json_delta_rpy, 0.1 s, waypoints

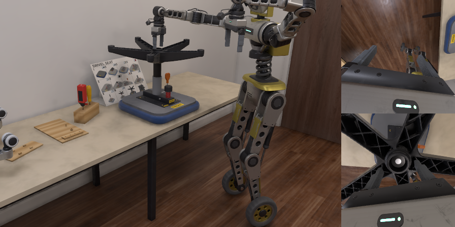R 526 -362 1082, 2 0 -100, -65 -76 -1, 85. L 386 383 1223, 0 0 -100, 0 -100 0, 110. Base. Camera 1104 1779 1528, -28 -88 -38, -96 29 2

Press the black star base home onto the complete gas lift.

{"right": {"position": {"x": 0.5, "y": -1.3, "z": -3.6}, "rotation": {"roll": -0.2, "pitch": 0.7, "yaw": 0.0}}, "left": {"position": {"x": 1.4, "y": -1.1, "z": -1.5}, "rotation": {"roll": 0.1, "pitch": 0.1, "yaw": 0.0}}, "base": {"forward": 0.1, "left": -0.1, "turn_left": 0.0}}
